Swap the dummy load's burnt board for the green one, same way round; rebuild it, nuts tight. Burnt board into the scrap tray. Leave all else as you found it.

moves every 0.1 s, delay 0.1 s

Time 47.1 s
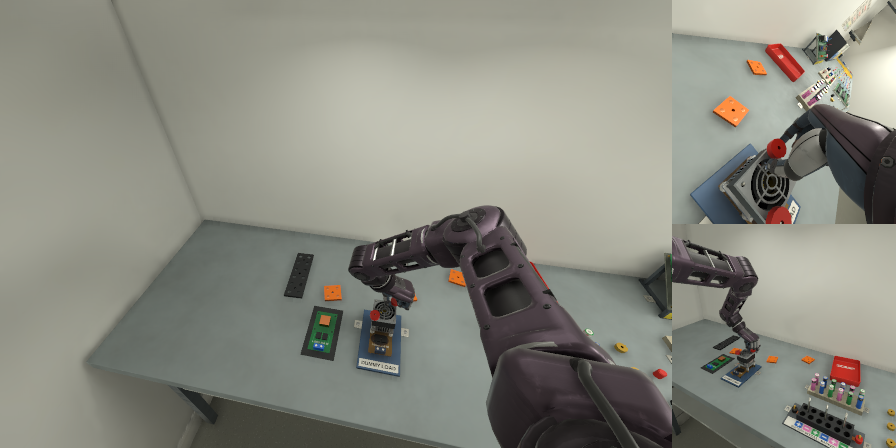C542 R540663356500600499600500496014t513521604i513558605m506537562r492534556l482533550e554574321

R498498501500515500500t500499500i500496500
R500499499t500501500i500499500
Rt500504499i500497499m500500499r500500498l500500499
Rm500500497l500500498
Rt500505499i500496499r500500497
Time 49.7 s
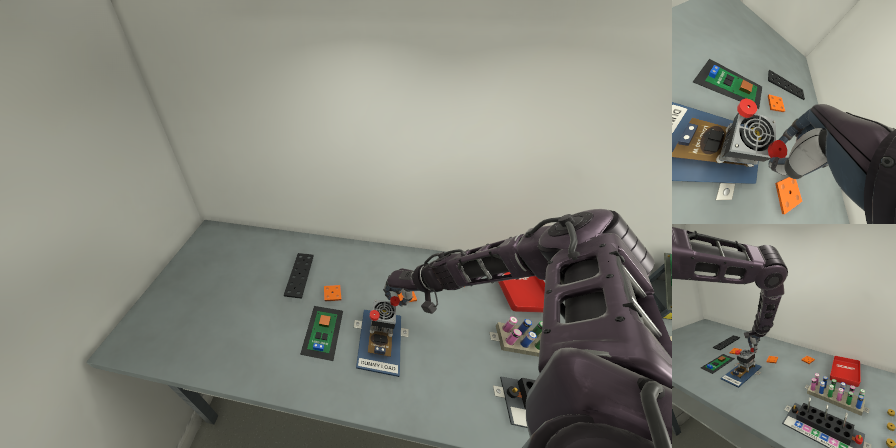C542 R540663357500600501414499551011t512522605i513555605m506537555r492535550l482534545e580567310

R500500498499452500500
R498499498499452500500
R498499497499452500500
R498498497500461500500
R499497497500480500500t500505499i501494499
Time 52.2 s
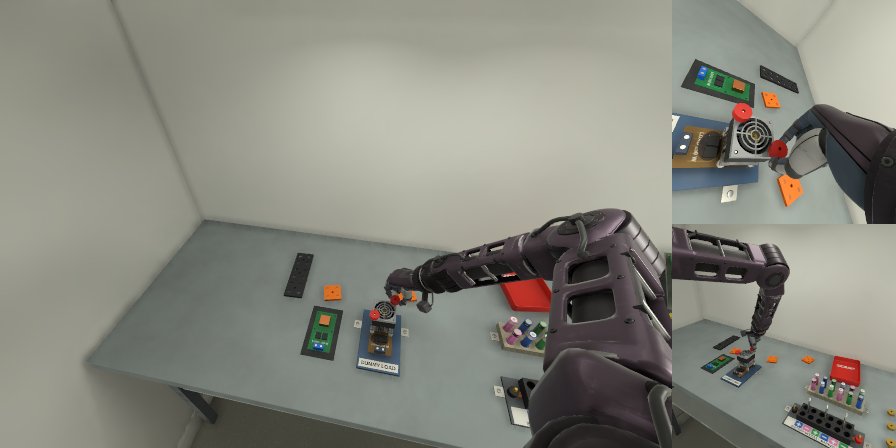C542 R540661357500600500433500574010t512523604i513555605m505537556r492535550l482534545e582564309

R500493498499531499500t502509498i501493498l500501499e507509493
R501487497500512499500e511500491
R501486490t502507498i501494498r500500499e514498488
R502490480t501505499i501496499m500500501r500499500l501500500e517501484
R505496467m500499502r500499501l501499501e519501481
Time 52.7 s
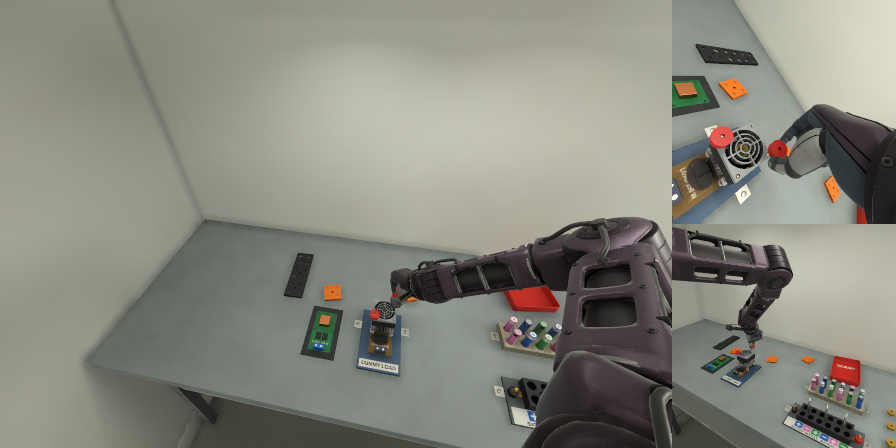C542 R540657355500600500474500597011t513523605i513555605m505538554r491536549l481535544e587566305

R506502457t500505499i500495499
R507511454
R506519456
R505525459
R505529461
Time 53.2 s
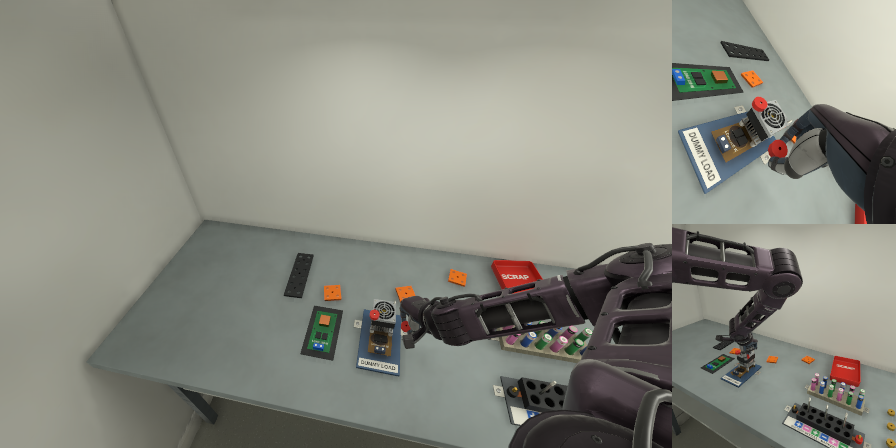C542 R543660334500600500474500597011t513523604i512556605m505537556r491535550l482534545e594568297

R505531462
R505531462e493519501
R505529463
R504527468
R503526478e494522496
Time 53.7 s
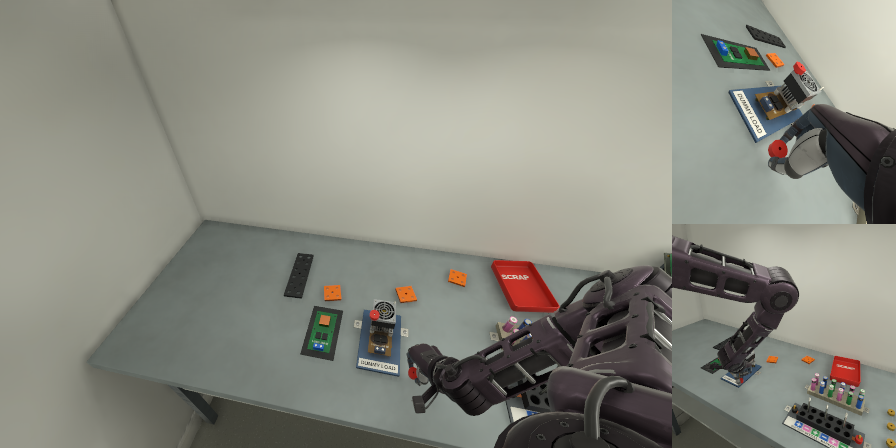C542 R547676314500600500474500596011t513523604i512556605m505537556r491535550l482534545e592578296

R501522490
R500515497
R499508499
hold
R499501500t500504499i501495499m500500501r500500501l500500501
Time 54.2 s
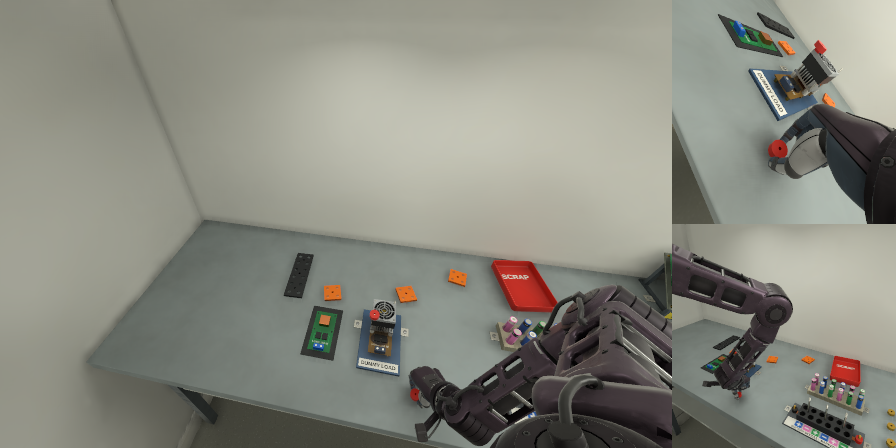C542 R548686308500600500474500596011t513523604i512556605m505537556r491535550l482534545e589586295

R499500500t500501500i500498500
Rt500499500i500501500m500500499r500500499l500500499
Rt500497500i500503500m500500499r500500499l500500499
Rt500495500i500505500
Rt500494500i500506500m500500502r500500502l501499502
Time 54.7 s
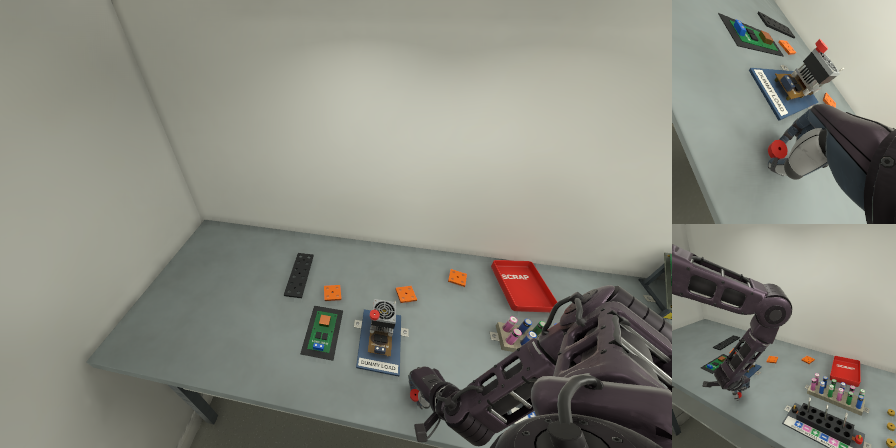C542 R548686308500600500474500596013t512521605i513558606m505536555r491535549l482534545e589586295

Rt500496500i500504500m500500505r500499504l501499503
Rm500500505
Rm500500504r500499504l500500503
Rm500500503r500500502
Ri500499500r500500502
Rl500500501
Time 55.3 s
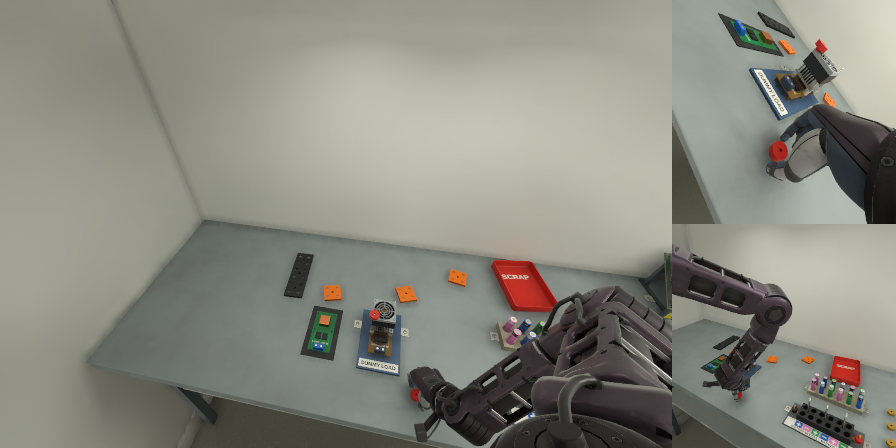C542 R548686308500600500474500596020t512517605i513563606m505536562r492534555l482533549e589586295

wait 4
R499500499
hold
hold
hold
R499488500
R498474502500500499500t500499500i500501500
R491465512502500494500
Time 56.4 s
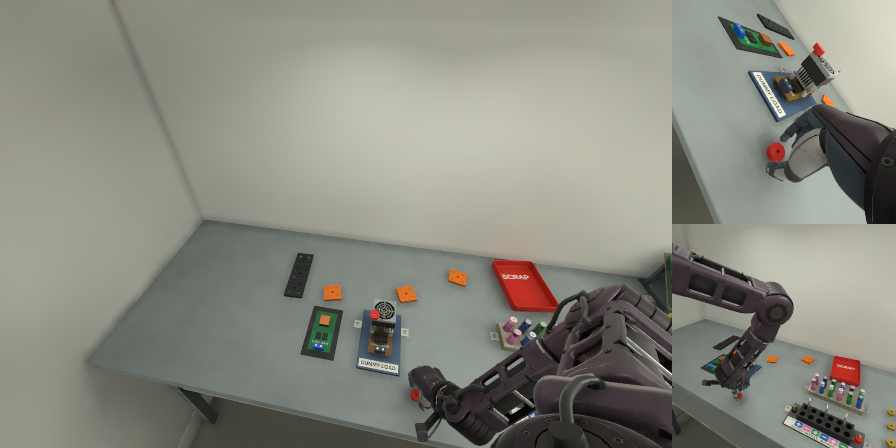C542 R548683308500600500474500596020t512516605i513562606m505536562r492534555l482533550e590585295

R483462523504499488500
R477463532505498483500t500499500i500501500
R474465537505496480500e480494524
R472469538507491477500e471498529
R472475538510485474500e466501529
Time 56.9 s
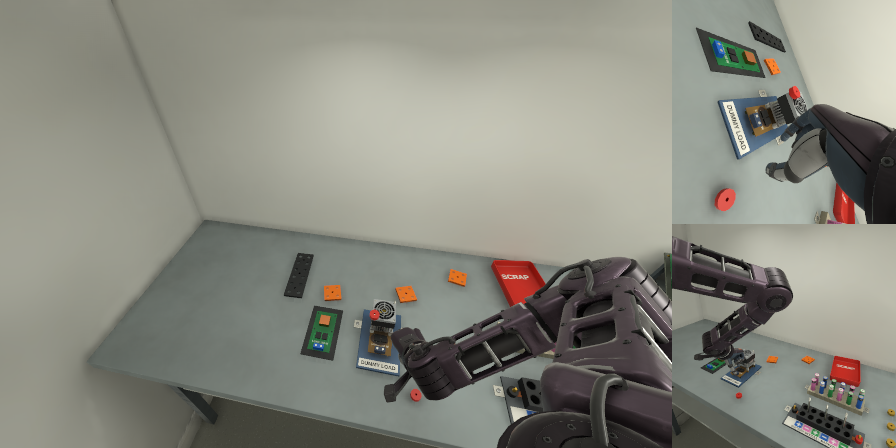C542 R538664323526596509469500595022t512515604i513564606m505536562r492534555l482533550e588578301

R474485534514476473500
R477494529516468473500e477513511
R480500526520464474500e489520499
R484503522521466479500e499523490
R489512515516475486500e501523488
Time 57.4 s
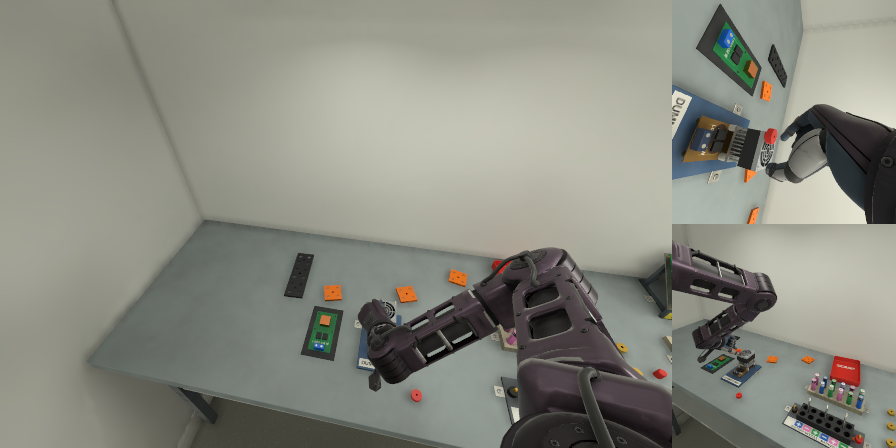C542 R527658342550567555426500567022t512515604i513564606m505536562r492534555l482533550e574583309

R495519507509486493500
R498516502504494497500
R498508500
hold
hold
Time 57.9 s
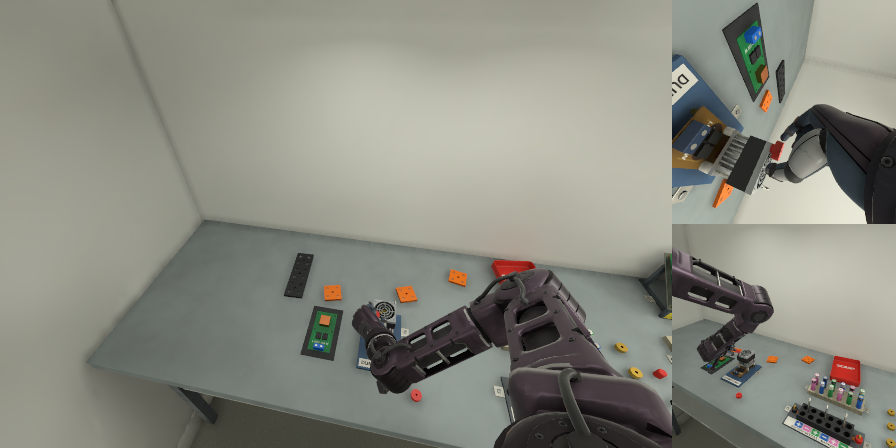C542 R524664346545554571415501553022t512515604i513564606m505536562r492534555l482533550e573591306

hold
R500500499
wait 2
Rt500505500i500494500
hold
Rt500505500i500494500
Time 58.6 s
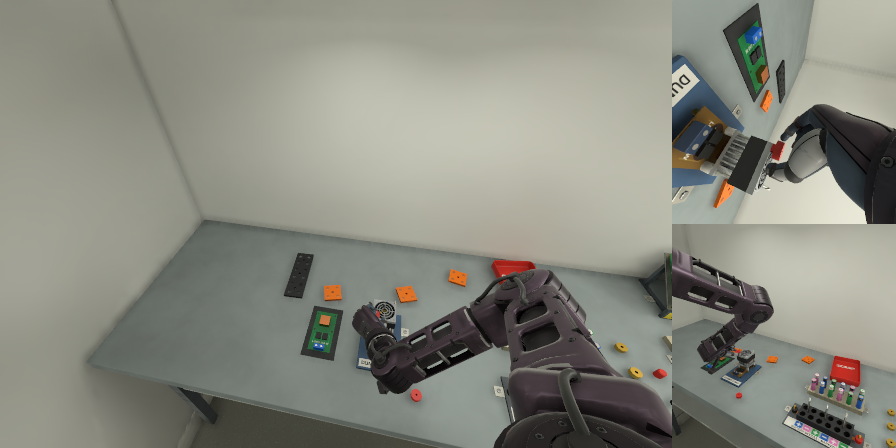C542 R525664345545554571415501553021t512516605i513563606m505536562r492534555l482533550e573591306

Rt500505500i500494500
Rt500504500i500494500
Rt500504500i500498500
Rt500504500i500499499
Rt501500500i500497499
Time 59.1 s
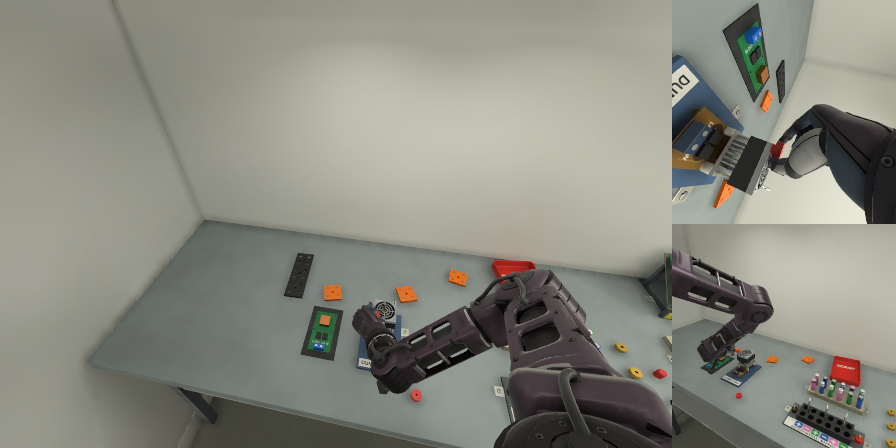C542 R525664345545554571415501553011t512523605i513557606m505536562r492534555l482533550e573591306

Rt502516495i503479493m500500499r500500499l501500499
Rt504532485i507464482m500500497r500500497l501500498
R500500499501499500500t506542474i510456470
R501500499501492500500m500500497l501500498
R502500498500485500500i510458471m500500497r500500498l500500498
R502500498500481500500t505539475i510456470r500500498
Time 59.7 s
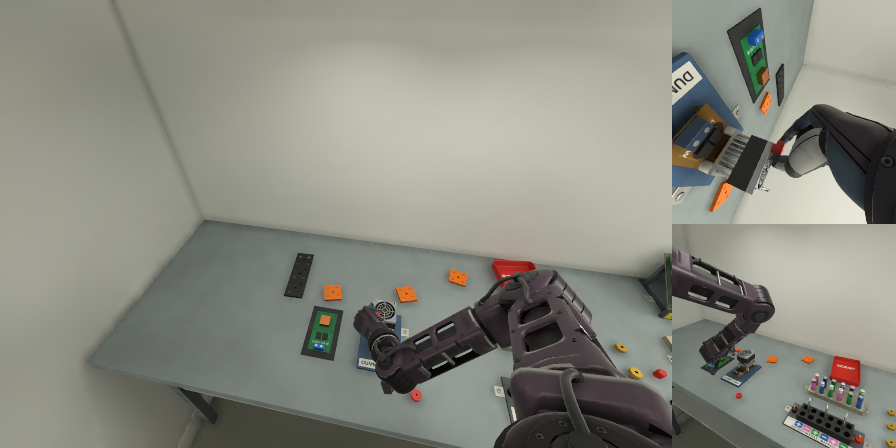C542 R525664346539554575411500546006t513527604i512556605m505536559r492534553l483533547e574590306

R501500499500480501500t505537477i511454469m500500497r500500498l500500498
R499499500500480500500t504535479i511453468r500500498
R498499500500480500500t503533480i511452467m500500497r500500498l501501498
R498499499500480500500
R498500499500480501500e508490498
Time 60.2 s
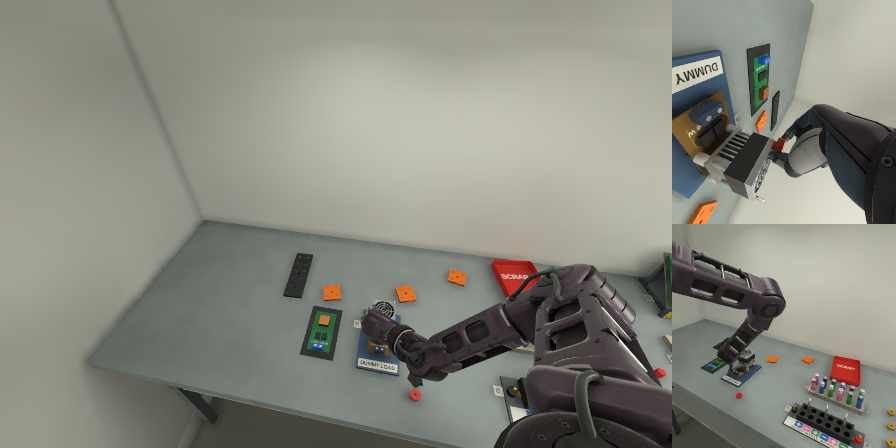C542 R525664346511554584401500513005t515530602i512559606m505536555r492533550l482533545e581584303

R498500499500480501500m500501499r500501498l500501499
R498499499500480500500
R499499499500480500500
R499499499500481500500
R499500499499488500500t503536478i510454469m500501499r500501499l500501499
